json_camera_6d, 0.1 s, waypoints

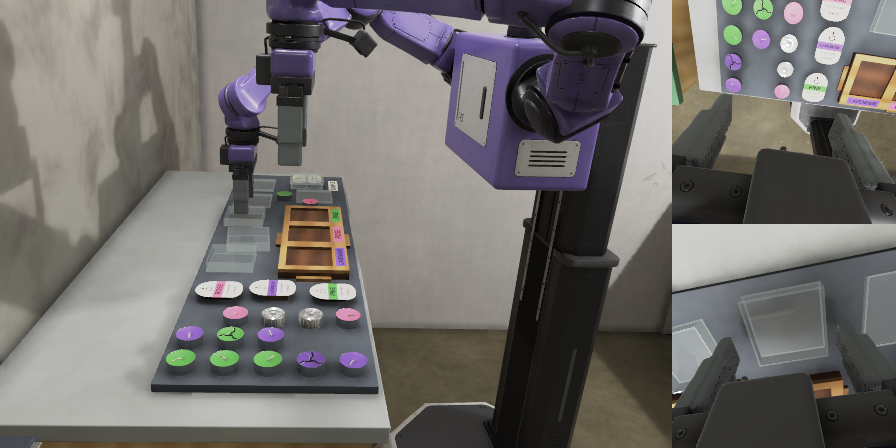R -193 -51 1215, -4 93 36, -4 -36 93, 94. L -56 -102 752, -4 93 36, 0 -36 93, 94. Base. Camera 454, 4 -93 -36
{"right": {"position": [-0.193, -0.051, 1.215], "rotation": [-0.998, -0.025, -0.053, -0.040, -0.362, 0.931], "gripper": 0.094}, "left": {"position": [-0.056, -0.102, 0.752], "rotation": [-0.999, -0.041, -0.011, 0.005, -0.356, 0.934], "gripper": 0.094}, "base": [0.000, 0.000, 0.000]}

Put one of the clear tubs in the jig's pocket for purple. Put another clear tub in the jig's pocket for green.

{"right": {"position": [-0.193, -0.052, 1.215], "rotation": [-0.998, -0.026, -0.056, -0.043, -0.353, 0.935], "gripper": 0.094}, "left": {"position": [-0.078, -0.083, 0.798], "rotation": [-0.957, -0.139, 0.254, 0.287, -0.330, 0.899], "gripper": 0.094}, "base": [0.000, 0.000, 0.000]}
